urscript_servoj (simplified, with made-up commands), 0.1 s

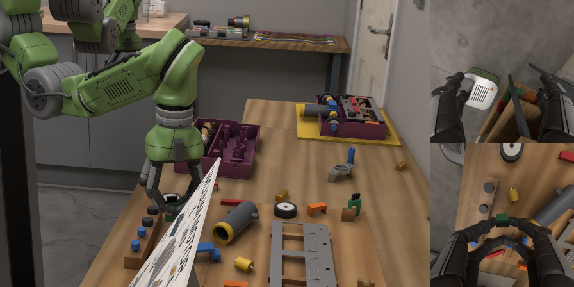R joints 31 -26 67 76 111 158 61, 385 -381 77, 0 0 -100, 95 33 0, 15, tips 18 -15 145, 18 16 146, -18 5 141, -18 -4 141. L joints 88 -40 80 68 127 139 -119, 90 528 58, 0 0 -100, 92 39 0, 126, tips 18 74 147, 18 -74 147, -18 -74 147, -18 74 147. Torso joints 693. Base. Camera 518 -1261 524, -7 93 -35, 99 9 4
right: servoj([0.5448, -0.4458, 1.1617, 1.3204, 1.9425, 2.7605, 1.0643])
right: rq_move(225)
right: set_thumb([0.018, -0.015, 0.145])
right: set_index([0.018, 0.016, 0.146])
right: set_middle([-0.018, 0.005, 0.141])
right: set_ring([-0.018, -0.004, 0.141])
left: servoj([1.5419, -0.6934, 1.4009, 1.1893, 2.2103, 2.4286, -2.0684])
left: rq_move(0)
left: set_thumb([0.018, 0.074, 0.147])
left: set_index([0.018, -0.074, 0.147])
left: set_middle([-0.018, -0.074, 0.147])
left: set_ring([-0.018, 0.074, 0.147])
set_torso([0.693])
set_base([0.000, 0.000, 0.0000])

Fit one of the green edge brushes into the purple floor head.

right: servoj([0.4698, -0.4784, 1.2965, 1.2335, 1.8317, 2.8598, 1.0648])
right: rq_move(254)
right: set_thumb([0.018, 0.020, 0.124])
right: set_index([0.018, -0.031, 0.112])
right: set_middle([-0.018, -0.029, 0.116])
right: set_ring([-0.018, 0.029, 0.117])
left: servoj([1.5408, -0.6929, 1.4008, 1.1889, 2.2099, 2.4288, -2.0677])
set_base([0.000, 0.000, 0.0001])
